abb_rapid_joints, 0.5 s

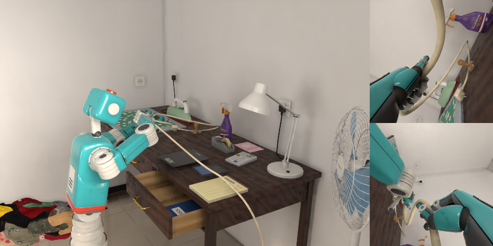R joints 121 -12 -90 68 45 -31 37, 418 236 350, 67 37 -65, 12 80 59, 0, tips 28 31 77, 14 26 80, 2 17 75, -7 28 37, -14 28 33. L joints 78 38 -22 44 14 -27 4, 574 404 262, 59 46 -66, -73 -6 -69, 0, tips 39 -65 52, 15 -31 38, 3 -29 35, -8 -28 32, -18 -27 34. Torso joints 179. Camera -281 -1344 832, 48 83 -28, 87 -50 0
T_ROB_R: MoveAbsJ [121.0,-12.0,-89.7,67.7,44.8,-31.1,36.6], vmax, fine, tool0;
T_ROB_R: g_MoveTo 0.0;
T_ROB_R: Set_thumb [27.9,31.3,76.9];
T_ROB_R: Set_index [13.9,26.3,80.2];
T_ROB_R: Set_middle [1.7,17.2,75.3];
T_ROB_R: Set_ring [-6.7,28.2,36.6];
T_ROB_R: Set_little [-14.4,27.8,33.2];
T_ROB_L: MoveAbsJ [78.5,37.9,-22.5,44.4,14.1,-27.1,4.1], vmax, fine, tool0;
T_ROB_L: g_MoveTo 0.0;
T_ROB_L: Set_thumb [38.8,-65.3,52.2];
T_ROB_L: Set_index [15.3,-31.1,38.2];
T_ROB_L: Set_middle [3.5,-29.1,35.2];
T_ROB_L: Set_ring [-7.9,-28.4,32.0];
T_ROB_L: Set_little [-18.3,-27.3,33.6];
Set_torso [178.7];

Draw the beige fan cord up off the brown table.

T_ROB_R: MoveAbsJ [124.8,-11.2,-93.1,71.5,45.3,-21.2,25.8], vmax, fine, tool0;
T_ROB_R: Set_thumb [14.7,46.3,70.0];
T_ROB_R: Set_index [10.8,19.1,76.2];
T_ROB_R: Set_ring [-7.1,27.6,37.2];
T_ROB_R: Set_little [-14.1,27.9,33.2];
T_ROB_L: MoveAbsJ [74.0,41.3,-22.1,53.7,11.5,-24.4,3.9], vmax, fine, tool0;
T_ROB_L: Set_thumb [41.9,-63.6,52.5];
T_ROB_L: Set_index [15.4,-33.0,36.4];
T_ROB_L: Set_middle [3.2,-31.4,34.5];
T_ROB_L: Set_ring [-8.3,-30.7,30.5];
T_ROB_L: Set_little [-18.7,-28.0,32.9];
